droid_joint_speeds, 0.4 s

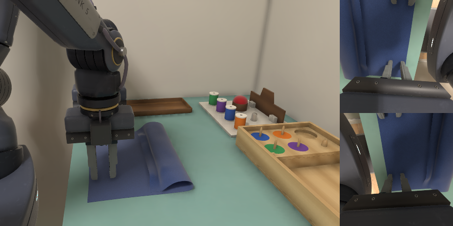R joints -29 25 11 119 -26 52 -30, 316 -28 22, 1 0 -100, 100 -3 1, 22. L joints -4 17 25 126 -32 53 -41, 320 116 22, 0 0 -100, -100 3 0, 22. Torso joints 375. Base. Camera 306 -489 323, 26 89 -37, 97 -26 4

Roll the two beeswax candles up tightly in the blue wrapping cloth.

[-0.02, -0.01, 0.01, 0.07, -0.01, -0.04, 0.05, 0.80, -0.01, -0.02, 0.00, 0.07, -0.01, -0.05, 0.04, 0.80, 0.000, 0.000, 0.000, 0.000]
